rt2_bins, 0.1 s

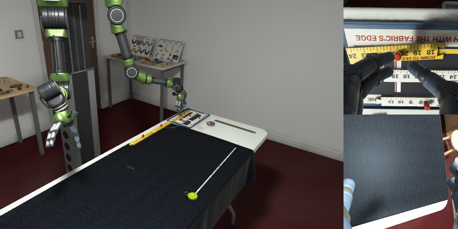R 520 -531 310, 47 -40 -79, 0 -89 46, 126, tips 0 -75 146, 12 74 147, -12 74 147. L 369 589 72, 0 0 -100, 7 100 0, 18, tips 0 18 145, 12 -17 146, -12 -17 147. Base. Camera 1460 -1109 903, -52 75 -40, 81 58 3

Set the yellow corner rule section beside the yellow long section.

0 128 128 128 128 128 128 0 128 128 128 128 128 128 128 128 128 128 128 128 128 128 128 218 128 128 128 128 128 128 128 128 128 128 128 128
